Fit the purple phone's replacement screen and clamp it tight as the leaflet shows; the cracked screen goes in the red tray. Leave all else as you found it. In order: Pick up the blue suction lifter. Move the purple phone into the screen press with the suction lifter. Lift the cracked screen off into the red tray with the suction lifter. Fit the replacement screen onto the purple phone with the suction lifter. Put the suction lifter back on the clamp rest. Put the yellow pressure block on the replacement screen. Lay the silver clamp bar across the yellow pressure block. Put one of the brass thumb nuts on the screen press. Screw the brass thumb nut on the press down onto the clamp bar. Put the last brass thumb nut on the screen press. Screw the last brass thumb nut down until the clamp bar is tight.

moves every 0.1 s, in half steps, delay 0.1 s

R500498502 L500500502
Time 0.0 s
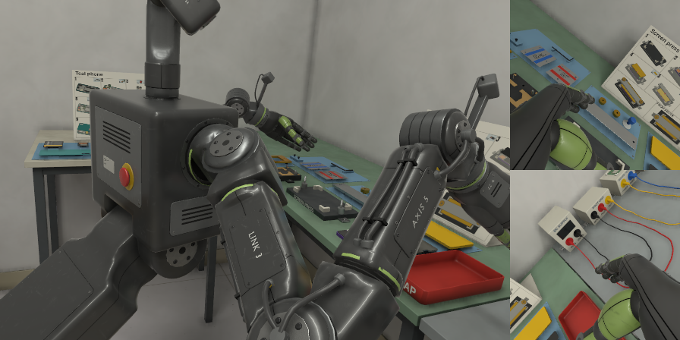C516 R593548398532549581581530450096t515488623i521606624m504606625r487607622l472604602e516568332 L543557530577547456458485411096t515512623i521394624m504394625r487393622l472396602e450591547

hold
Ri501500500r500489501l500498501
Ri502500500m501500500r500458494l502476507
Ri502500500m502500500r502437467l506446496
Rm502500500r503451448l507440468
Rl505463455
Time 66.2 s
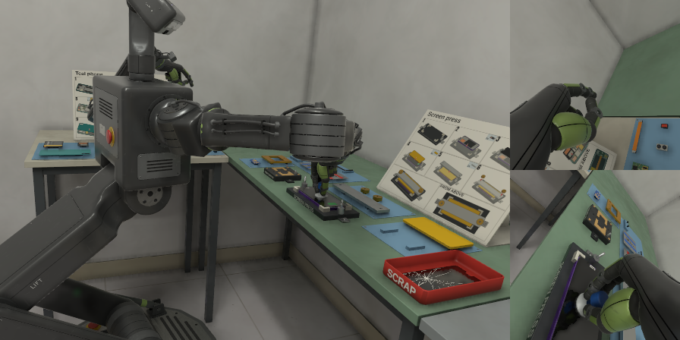C516 R554588520514598515475489596004t515536624i523555625m505556625r490543556l478542551e530531423 L432541652518594529451534420000t533422594i529390621m505460564r490463559l478462555e367566626

R502528498498502502500
R502532498t502517494m500491497
R502536498
hold
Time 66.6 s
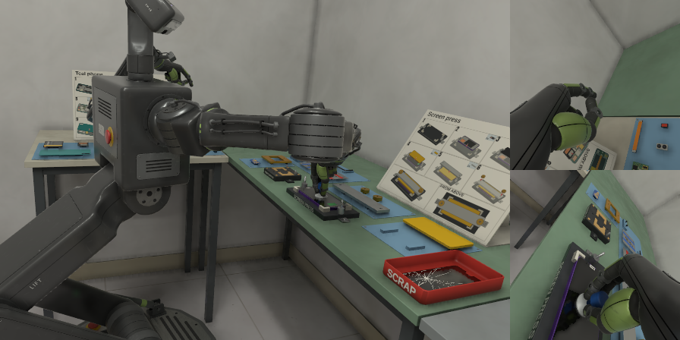C516 R554588520514598515476488596004t515535624i523554625m505556625r490543556l478542551e530531422 L431541652519594529451534420000t533422594i529390621m505460564r490463559l478462555e367566625

R502538498
hold
hold
R504514498498498502500
R502524496496498504500
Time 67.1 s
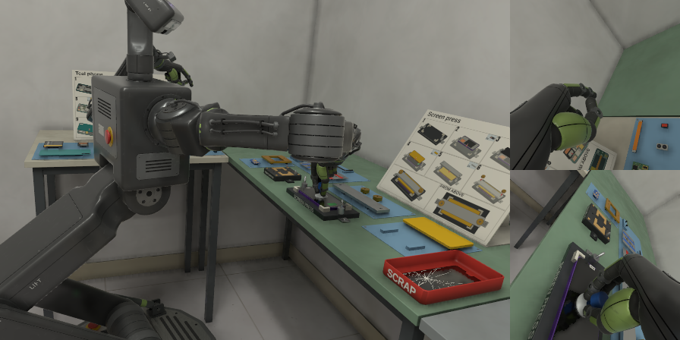C516 R554588520514598515476488596004t515535624i523554625m505555625r490543556l478542551e530531423 L431541652519594529451534420000t533422594i529390621m505460564r490463559l478462555e367565625

R502524496
R500520496496500504500
R502514496496498504500
R502510496
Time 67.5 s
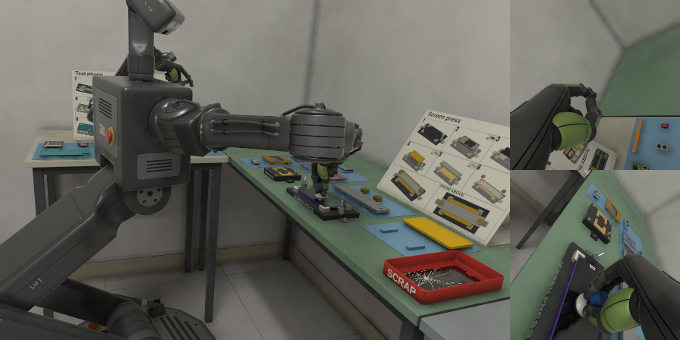C516 R555588520513598514476489596004t515535624i523554625m505555625r490543556l478542551e530531423 L432541652518594529451534420000t533422594i529390621m505460564r490463559l478462555e367565625

R500512494496500502500
R500516494
hold
hold
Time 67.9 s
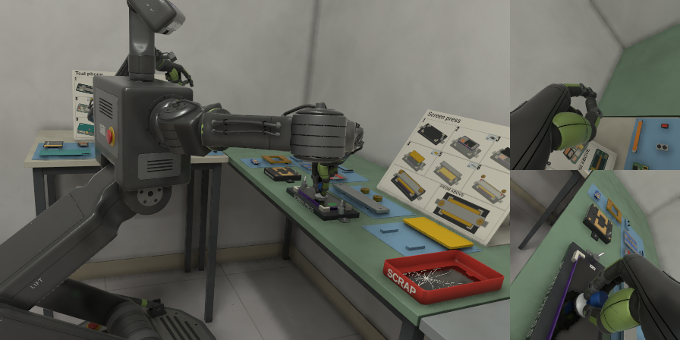C516 R555588520512598514475490596004t515536624i523554625m505556625r490543556l478542551e530531423 L432541652518594529451534420000t533422594i529390621m505460564r490463559l478462555e367566626

hold
R500512496
R500508494498498502500
R502504494
R502502496498498502500
R502504498
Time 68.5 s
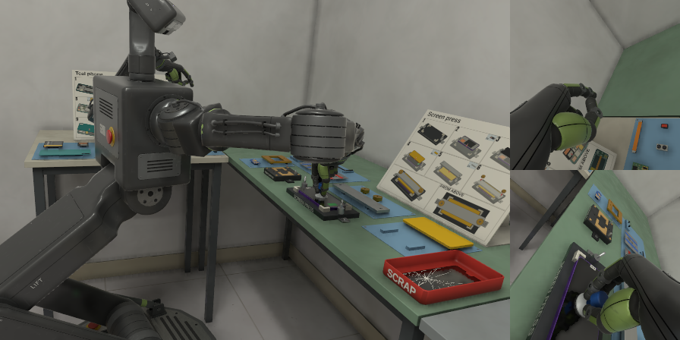C516 R555588520512598514475490596004t515536624i523555625m505556625r490543556l478542551e530532423 L432541652518594529451534420000t533422594i529390621m505460564r490463559l478462555e367566626

R500506498
hold
hold
R500504500498498500500
R502502502
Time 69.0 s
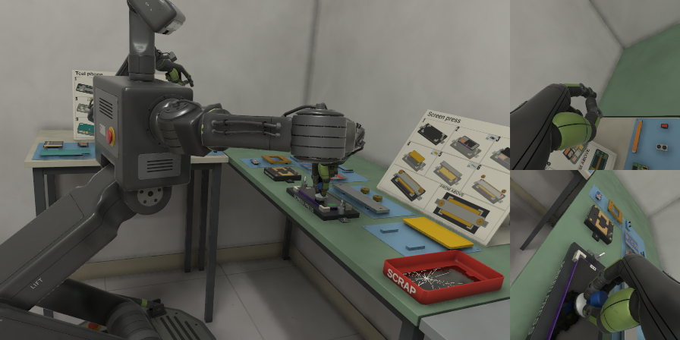C516 R555588520512598513474490596004t516536624i523555625m505556625r490543556l478542551e530531423 L432541652518594529451534420000t533422594i529390621m505460564r490463559l478462555e367565626

R502504502
R502506500500498502500
hold
hold
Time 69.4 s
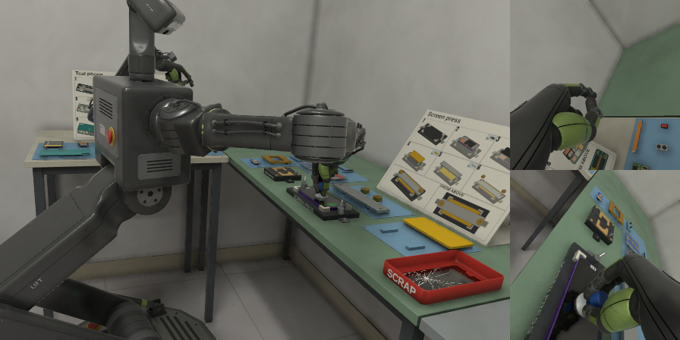C516 R555588520511598514473490596004t516536624i523555625m505556625r490543556l478542551e531532424 L432541652518594529451534420000t533422594i529390621m505460564r490463559l478462555e367565626

R500504500
R500502502498498500500
R498504502
R500506500
R500508500
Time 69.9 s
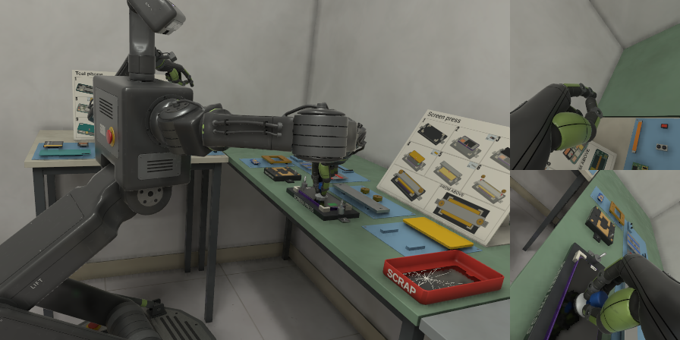C516 R555588520511598513472490595004t516536624i523555625m505555625r490543556l478542551e531531424 L432541652518594529451534420000t533422594i529390621m505460564r490463559l478462555e367566626

Rt500517494i499492497m500492496
hold
hold
R500502500
R500498500
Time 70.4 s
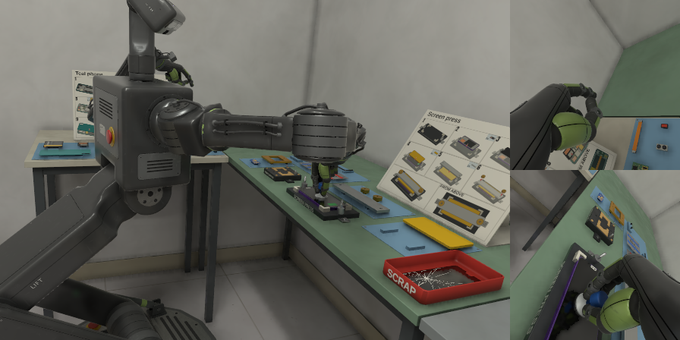C516 R555588520511599513472490596004t516536624i524554625m506556625r490543556l478542551e531531424 L432541652518594529451534420000t533422594i529390621m505460564r490463559l478462555e367566625

R500500502500498500500
R500502502
R500502500
hold
hold
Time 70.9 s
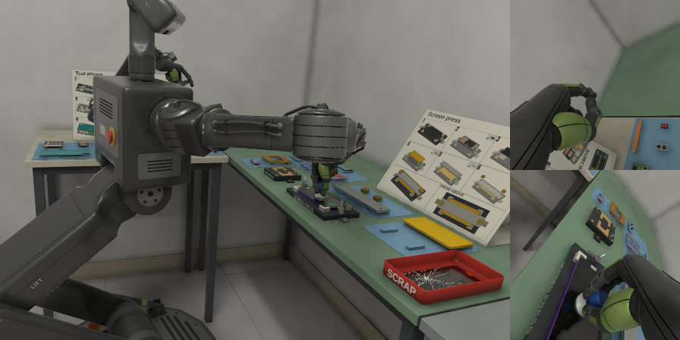C516 R555588520511598514471490595004t516536624i524554625m506556625r490543556l478542551e531532424 L432541652518594529451534420000t533422594i529390621m505460564r490463559l478462555e367566625

R500504500
R500510500
R500516500
R500522500
R500528500
R500532500
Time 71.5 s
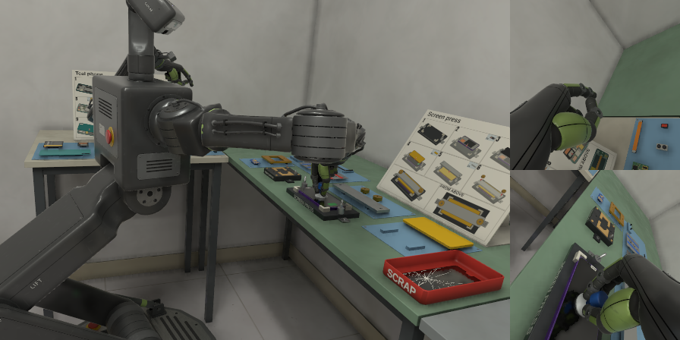C516 R555588520512598514472489595004t516535624i524554625m506555625r490543556l478542551e531532424 L431541652519594529451534420000t533422594i529390621m505460564r490463559l478462555e367566625

R500534500
R500536498
R500538498
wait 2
R502514500498500502500
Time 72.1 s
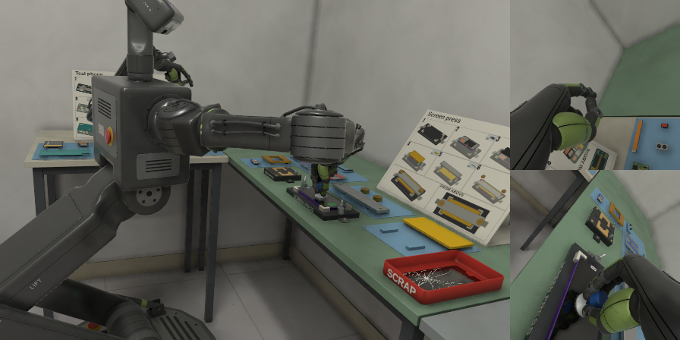C516 R555588520512598515472489595004t516535624i524554625m506555624r490543556l478542551e531532424 L431541652519594529451534420000t533422594i529390621m505460564r490463559l478462555e367565625

R500524498496498504500
R500522500
R500518500
R500512500
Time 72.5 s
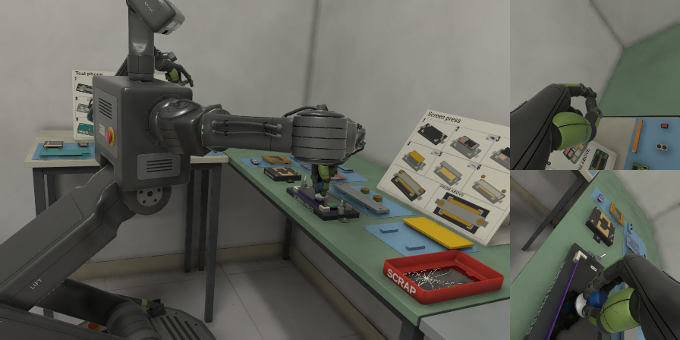C516 R555588520511598514471490595004t516535624i524554625m506555624r490543556l478542551e531532424 L432541652518594529451534420000t533422594i529390621m505460564r490463559l478462555e367565626

R500506500
R500502500
R500498500
hold
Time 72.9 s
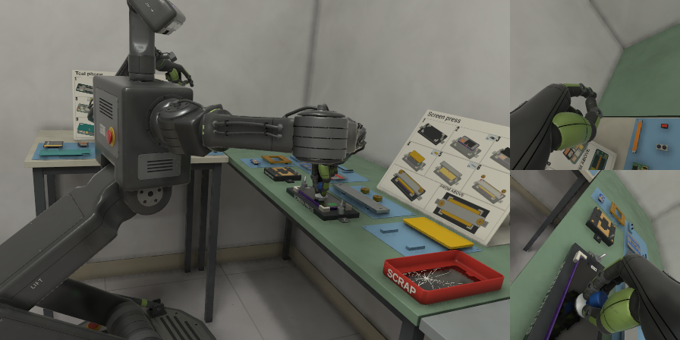C516 R555588520511599513471490595004t516535624i524554625m506555625r490543556l478542551e531532424 L432541652518594529451534420000t533422594i529390621m505460564r490463559l478462555e367566626

R500502502
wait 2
R500506500
R500510500
R500516500
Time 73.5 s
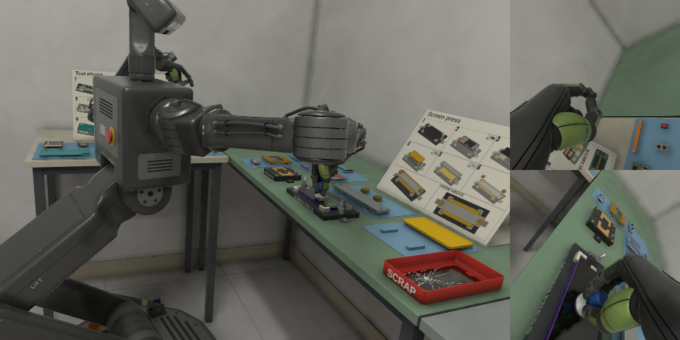C516 R555588520511599513471490595004t516535624i524554625m506555625r490543556l478542551e531532424 L432541652518594529451534420000t533422594i529390621m505460564r490463559l478462555e367565626

R500522500
R500528500
R500532500
R500534500
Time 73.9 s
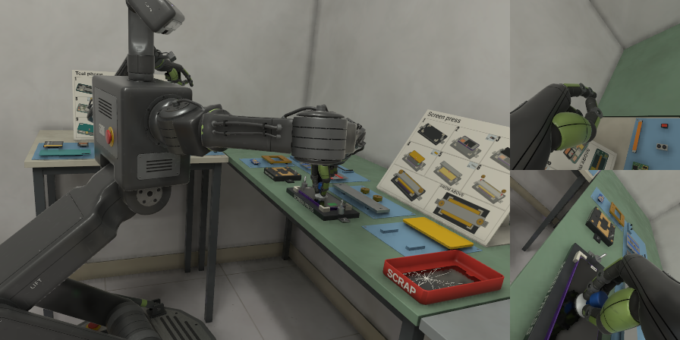C516 R555588520512598514471490595004t516535624i524554625m506555625r490543556l478542551e531533424 L431541652519594529451534420000t533422594i529390621m505460564r490463559l478462555e367566625

R500536500
R500538500
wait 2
R500536498
R500528498
R500520496
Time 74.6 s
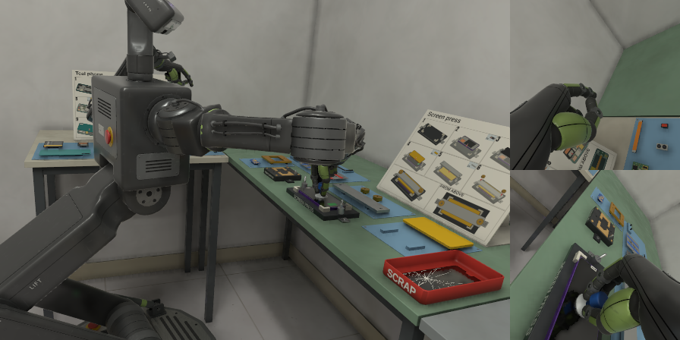C516 R555588521512598514471490595004t516534624i524553625m506555624r490543556l478542551e531533424 L431541652519594529451534420000t533422594i529390621m505460564r490463559l478462555e367565625

R500516496
R500512496
R500510496
R498508496
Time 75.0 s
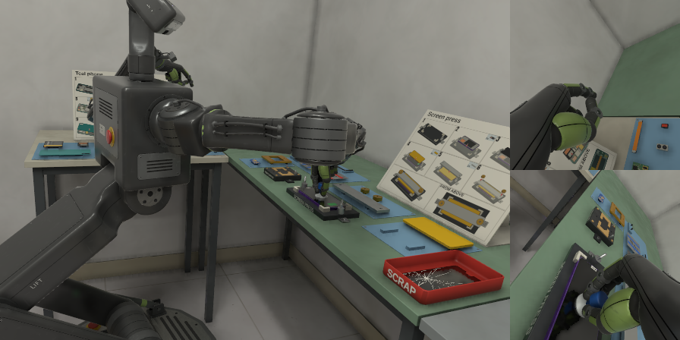C516 R555588520511598514471490595004t516535624i524554625m506555625r490543556l478542551e531533424 L432541652518594529451534420000t533422594i529390621m505460564r490463559l478462555e367565626

R498506498
R500504498
R498504498
R498502500
R498502502
R500500504
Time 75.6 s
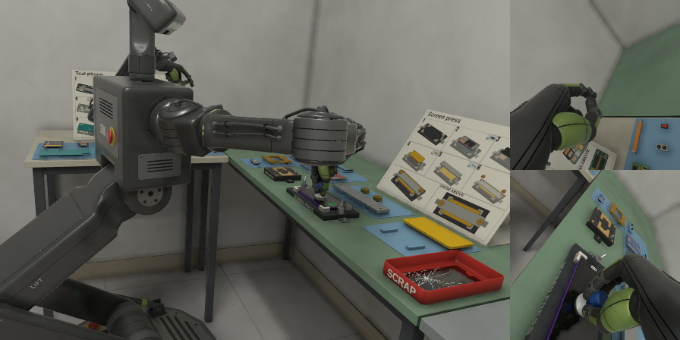C516 R554588520511599513471490595004t516535624i524554625m506555625r490543556l478542551e531533424 L432541652518594529451534420000t533422594i529390621m505460564r490463559l478462555e367565626

R502500502
R502500504
R502504504
R500504504
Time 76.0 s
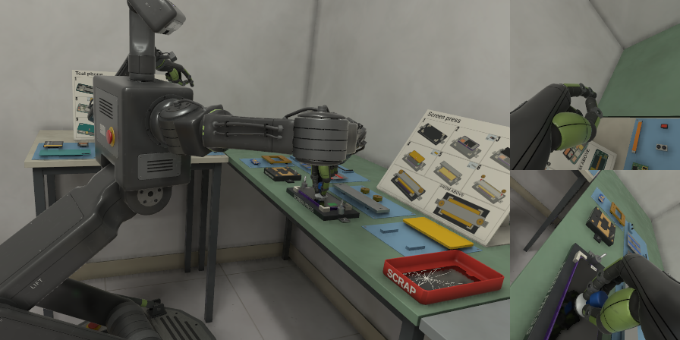C516 R555588520510599513471490595004t516535624i524554625m506555625r490543556l478542551e531533424 L432541652518594529450534420000t533422594i529390621m505460564r490463559l478462555e367565626

R500506502
R500506500
R500508500
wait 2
R502506500
R502504500
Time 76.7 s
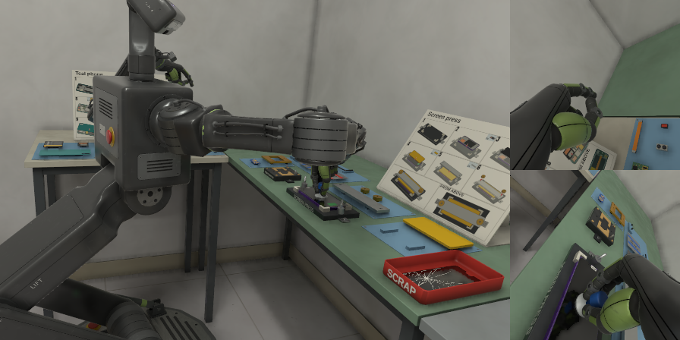C516 R555588520511599513471490595004t516535624i524554625m506555625r490543556l478542551e531533424 L432541652518594529451534420000t533422594i529390621m505460564r490463559l478462555e367566625

R502504502
R504502500
R502500498
R500502500
R500504502
R500506502
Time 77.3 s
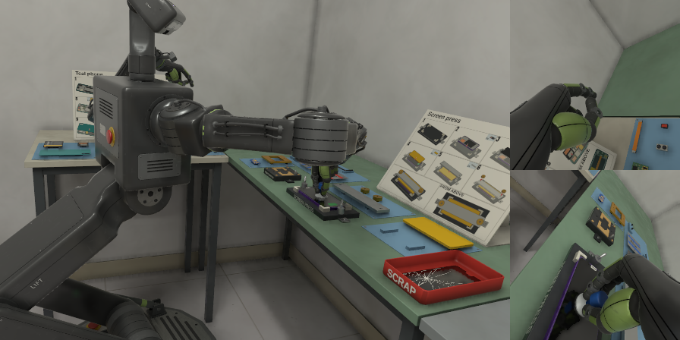C516 R555588520511599513471490595004t516535624i524554625m506555625r490543556l478542551e531533424 L432541652518594529451534420000t533422594i529390621m505460564r490463559l478462555e367566626

R500506500
R500508500
hold
R496504498
hold
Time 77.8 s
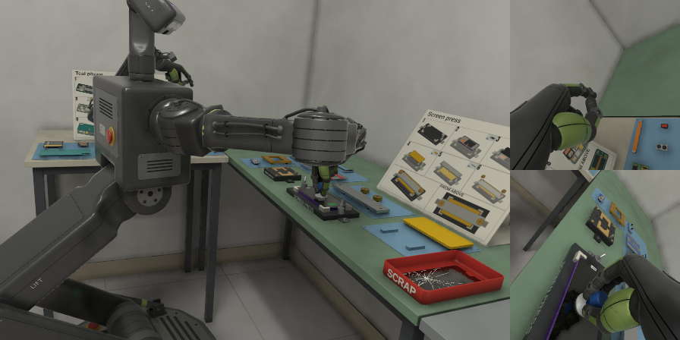C516 R555588520511598513471490595004t516535624i524554625m506555625r490543556l478542551e531533424 L432541652518594529451534420000t533422594i529390621m505460564r490463559l478462555e367566625

R496502500
R496500502
R496502502
R496500502
R498498504
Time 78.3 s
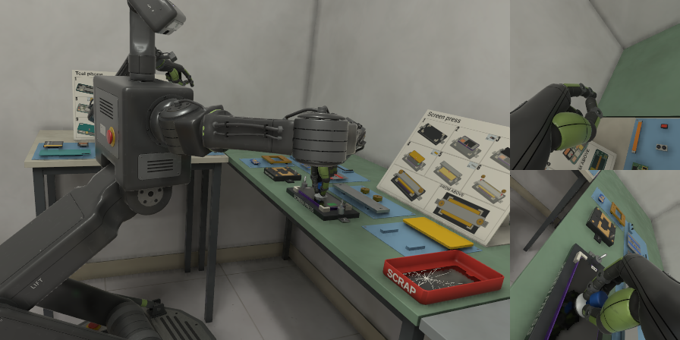C516 R554588520511599513471490595004t516535624i524554625m506555625r490543556l478542551e531533424 L432541652518594529450534420000t533422594i529390621m505460564r490463559l478462555e367566626

R498500502
R500504502
hold
R500506500
R500506502
R500504506
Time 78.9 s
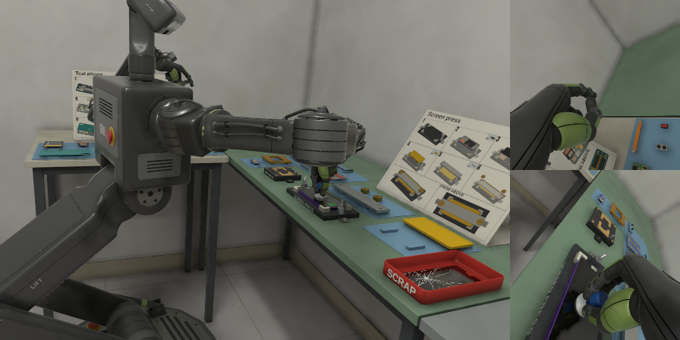C516 R554588520511599513471490595004t516535624i524554625m506555625r490543556l478542551e531533424 L432541652518594529451534420000t533422594i529390621m505460564r490463559l478462555e367566625

hold
R502504500
hold
R500506500
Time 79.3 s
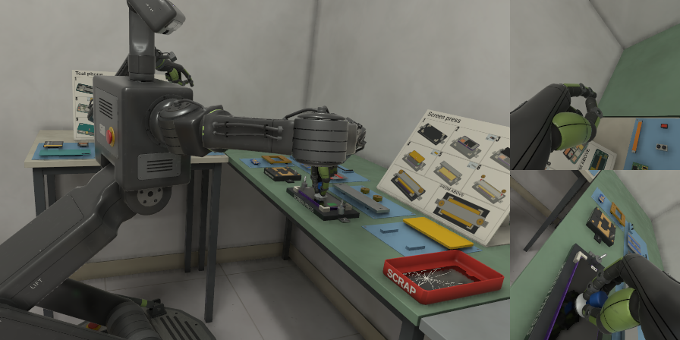C516 R554588520511599513471490595004t516535624i524554625m506555625r490543556l478542551e531533424 L432541652518594529451534420000t533422594i529390621m505460564r490463559l478462555e367566625

hold
R500508500
R502506502
R502504504
R504504506
R504502506
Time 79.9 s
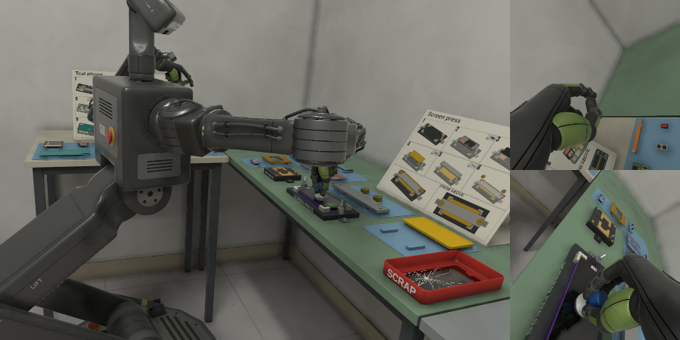C516 R555588520511599513471490595004t516535624i524554625m506555625r490543556l478542551e531533424 L432541652518594529451534420000t533422594i529390621m505460564r490463559l478462555e367566626

R504500504
R502502500
R500504500
hold
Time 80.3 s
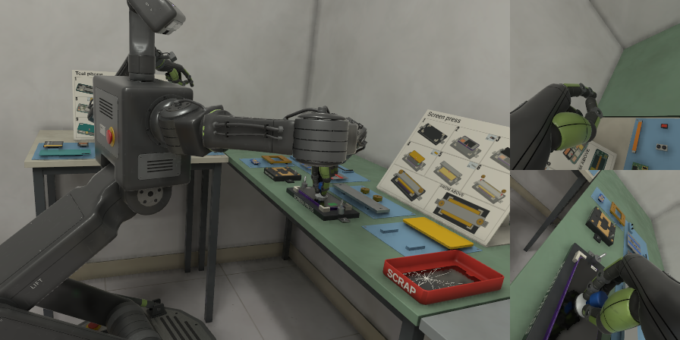C516 R555588521511599513471490595004t516535624i524554625m506555625r490543556l478542551e531533424 L432541652518594529451534420000t533422594i529390621m505460564r490463559l478462555e367566625

R500506500
hold
R504504500
hold
R502502502t501517494m500491496
R504500500
R504500498
